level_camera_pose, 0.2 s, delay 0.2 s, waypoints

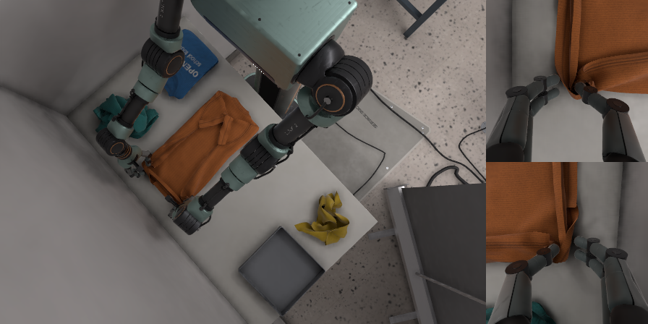R -372 1292 115, 17 95 -26, -70 -7 -71, 22, tips 0 -20 146, 12 19 147, -12 19 147. L -225 1291 -31, -26 95 16, 70 7 71, 23, tips 0 21 145, 12 -19 146, -12 -19 147. Base. Camera 1322, 0 99 10, 100 0 0
R407823279517595474430493429022t500500500i500500500m500500500 L444823242474595516570507571023t500500500i500500500m500500500 B500500500

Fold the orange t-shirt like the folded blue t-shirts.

R407815279517595474430493429022 L444815242474595516570507571023i500499500
